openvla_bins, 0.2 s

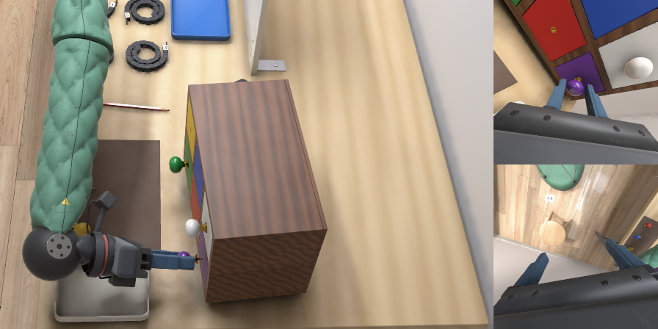R -664 -153 1061, -11 60 80, 78 -44 43, 110. L -104 155 1313, 90 12 42, 42 6 -91, 36. Camera 1222, 10 -60 -80

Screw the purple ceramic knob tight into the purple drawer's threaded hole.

128 128 128 128 128 128 255 128 128 128 48 117 90 84
